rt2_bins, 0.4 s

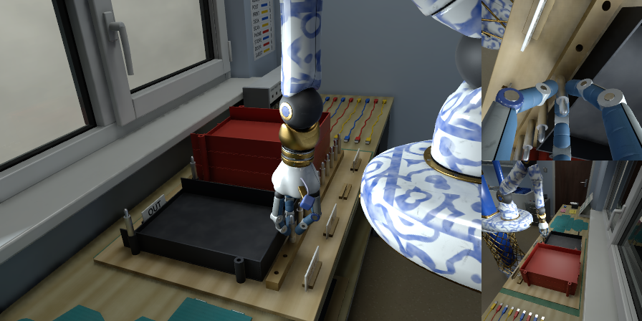R 361 33 66, 9 0 -100, 100 0 9, 11, tips 0 -14 148, 12 7 148, -12 7 148. Base. Camera 152 642 519, 41 -81 -42, -90 -42 -8

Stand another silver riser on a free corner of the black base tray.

0 128 128 130 128 128 128 255 128 138 122 115 121 118 141 121 118 128 128 128
